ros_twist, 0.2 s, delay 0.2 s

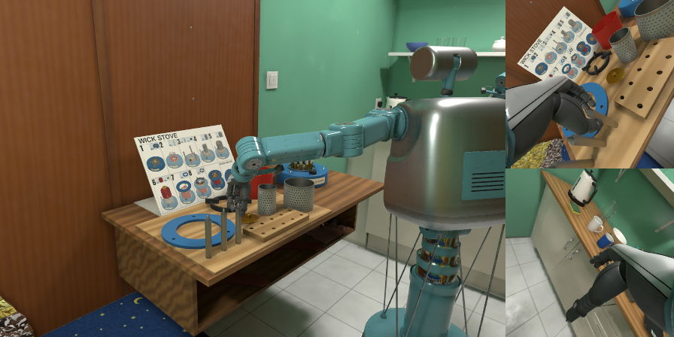R 423 -521 283, 0 0 -100, 88 -48 0, 96, tips 15 -12 123, 21 106 124, 4 106 125. L -43 758 118, 0 0 -100, -97 -24 0, 28, tips 15 -26 124, 21 -68 126, 4 -68 125. Base. Camera -1010 933 538, 94 -21 -29, -21 -98 2

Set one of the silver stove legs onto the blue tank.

right_twist: {linear: {x: 0.000, y: 0.000, z: 0.000}, angular: {x: 0.00, y: 0.00, z: 0.00}}
right_gripper: {position: 0.096}
right_thumb: {thumb_x: 0.000, thumb_y: 0.000, thumb_z: 0.000}
right_index: {index_x: 0.000, index_y: 0.000, index_z: 0.000}
right_middle: {middle_x: 0.000, middle_y: 0.000, middle_z: 0.000}
left_twist: {linear: {x: 0.001, y: 0.000, z: -0.003}, angular: {x: 0.00, y: 0.00, z: 0.00}}
left_gripper: {position: 0.012}
left_thumb: {thumb_x: 0.001, thumb_y: -0.017, thumb_z: 0.000}
left_index: {index_x: 0.000, index_y: 0.020, index_z: 0.000}
left_middle: {middle_x: 0.000, middle_y: 0.017, middle_z: 0.000}
cmd_vel: {linear: {x: 0.000, y: 0.000}, angular: {z: 0.00}}
